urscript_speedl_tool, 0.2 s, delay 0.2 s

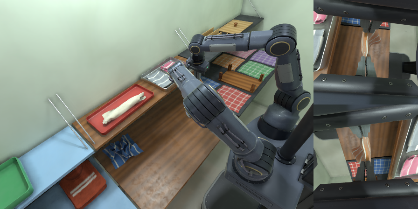R 172 580 809, 10 97 21, -73 -7 68, 3. L 120 613 754, 32 84 44, 75 6 -66, 3. Base. Camera 1013, -7 69 73, 100 10 0

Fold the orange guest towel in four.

speedl(in_tool([0.000, 0.000, 0.000, 0.00, 0.00, 0.00]), a=5) # right
rq_move(253) # right
speedl(in_tool([0.000, 0.000, 0.000, 0.00, 0.00, 0.00]), a=5) # left
rq_move(184) # left
set_base([0.000, 0.000, 0.00])
